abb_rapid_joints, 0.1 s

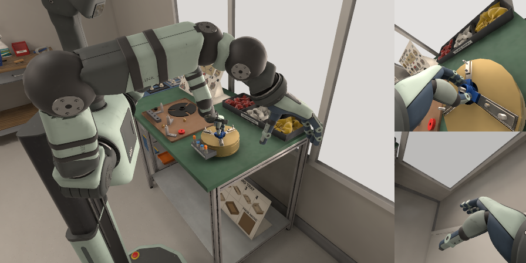R joints 168 24 26 92 45 -36 -29, 525 -250 458, 0 0 -100, 100 0 0, 81, tips 13 -10 103, 18 89 104, 3 89 105, -11 90 102. L joints 129 0 -4 120 30 14 63, 460 348 95, 8 1 -100, -46 -89 -4, 19, tips 13 -22 104, 19 -53 105, 5 -55 105, -8 -36 47. Torso joints 797. Base. Camera 336 -665 762, 1 84 -54, 100 -6 -7
T_ROB_R: MoveAbsJ [168.3,24.1,26.0,91.8,44.7,-35.7,-29.1], vmax, fine, tool0;
T_ROB_R: g_MoveTo 80.6;
T_ROB_R: Set_thumb [12.5,-10.3,103.3];
T_ROB_R: Set_index [17.8,89.0,104.3];
T_ROB_R: Set_middle [3.3,89.5,105.3];
T_ROB_R: Set_ring [-10.5,89.9,102.2];
T_ROB_L: MoveAbsJ [128.9,0.1,-3.5,120.1,30.2,13.6,63.4], vmax, fine, tool0;
T_ROB_L: g_MoveTo 19.4;
T_ROB_L: Set_thumb [12.5,-22.2,104.4];
T_ROB_L: Set_index [19.2,-53.2,105.4];
T_ROB_L: Set_middle [4.8,-55.1,105.1];
T_ROB_L: Set_ring [-8.2,-35.9,46.9];
Set_torso [796.6];
Set_base [0.0,0.0,0.0];

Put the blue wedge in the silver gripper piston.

T_ROB_L: MoveAbsJ [128.8,0.6,-4.2,120.7,29.2,15.9,61.5], vmax, fine, tool0;
T_ROB_L: g_MoveTo 4.6;
T_ROB_L: Set_thumb [13.0,-36.0,100.7];
T_ROB_L: Set_index [18.7,-46.9,103.4];
T_ROB_L: Set_middle [4.8,-48.4,102.7];
T_ROB_L: Set_ring [-8.1,-35.1,47.7];
